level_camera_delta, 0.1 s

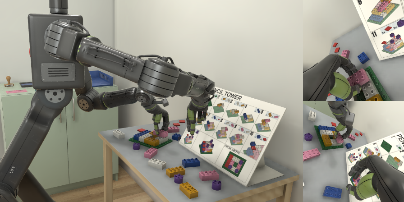R 166 410 1124, 0 100 0, 3 0 100, 19, tips 15 30 124, 24 64 125, 6 63 125, -9 40 66, -21 39 59. L 55 500 1347, 1 100 0, -64 0 -77, 25, tips 15 -27 124, 24 -67 125, 6 -67 125, -10 -42 56, -22 -42 51. Base. Camera 549, 1 26 97, 100 -3 0

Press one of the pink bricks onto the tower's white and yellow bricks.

R499500500500500500501t500500500i500500500r500500499l499500500 L498512500500500501485t503467486i498517495m499517493r500500501l501501501 B500500500
